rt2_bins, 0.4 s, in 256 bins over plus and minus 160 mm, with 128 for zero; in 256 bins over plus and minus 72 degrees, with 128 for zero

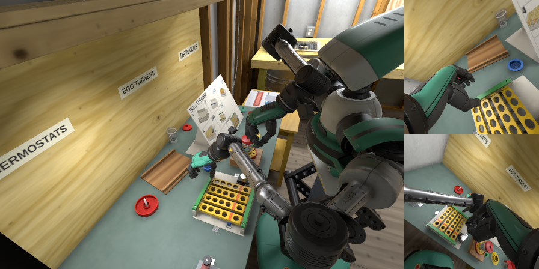R 328 157 354, 0 0 -100, 99 -13 0, 0, tips 14 39 121, 22 48 125, 4 48 125, -13 51 122, -28 53 109. L 509 103 149, 0 0 -100, -96 27 0, 45, tips 14 -16 125, 22 -77 127, 3 -77 127, -13 -76 123, -29 -78 111. Base. Camera 397 648 754, 16 -79 -60, -99 -15 -7

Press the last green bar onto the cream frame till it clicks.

0 128 128 128 128 128 128 255 130 142 123 127 121 124 128 124 126 128 128 128 128 128 128 128 128 140 128 128 128 93 129 128 128 128 124 127 128 124 128 128 124 127 129 125 127 128 128 128
